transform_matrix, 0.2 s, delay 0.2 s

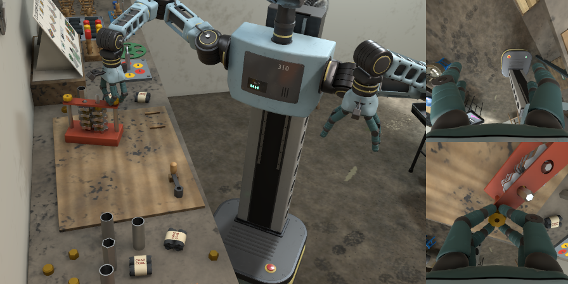R 268 -502 182, 0 0 -100, -45 -89 0, 3, tips 19 -8 130, 19 11 130, -19 10 130, -19 -12 130. L 377 293 364, 0 0 -100, 0 -100 0, 112, tips 19 66 131, 19 -66 131, -19 -66 131, -19 66 131. Base. Camera 1447 324 1051, -75 -29 -59, -40 92 6
right matrix: 0.891 -0.454 0.004 0.268 -0.454 -0.891 0.002 -0.502 0.002 -0.004 -1.000 0.182; gripper: 0.003; thumb: 0.019 -0.008 0.130; index: 0.019 0.011 0.130; middle: -0.019 0.010 0.130; ring: -0.019 -0.012 0.130
left matrix: 1.000 0.000 -0.002 0.377 0.000 -1.000 0.002 0.293 -0.002 -0.002 -1.000 0.364; gripper: 0.112; thumb: 0.019 0.066 0.131; index: 0.019 -0.066 0.131; middle: -0.019 -0.066 0.131; ring: -0.019 0.066 0.131
base: 0.000 0.000 0.000

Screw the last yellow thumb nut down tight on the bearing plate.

right matrix: 0.126 -0.992 0.004 0.268 -0.992 -0.126 -0.001 -0.502 0.001 -0.004 -1.000 0.182; gripper: 0.000; thumb: 0.018 -0.004 0.129; index: 0.019 0.005 0.127; middle: -0.019 0.004 0.127; ring: -0.019 -0.004 0.127
left matrix: 1.000 0.000 -0.001 0.377 0.000 -1.000 0.002 0.293 -0.001 -0.002 -1.000 0.364
